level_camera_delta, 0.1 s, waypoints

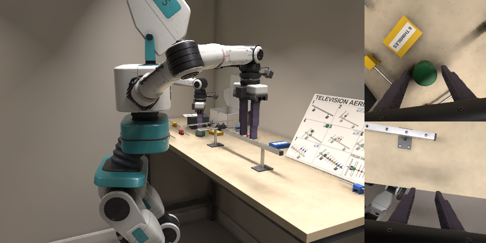R 218 271 1067, 0 100 0, 41 0 -91, 46. L 93 427 1736, 0 100 1, -13 1 -99, 74. Base. Camera 452, 0 21 98, 100 1 0

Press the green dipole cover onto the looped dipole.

R499499499500499499500 L500505500500500500500 B501500500
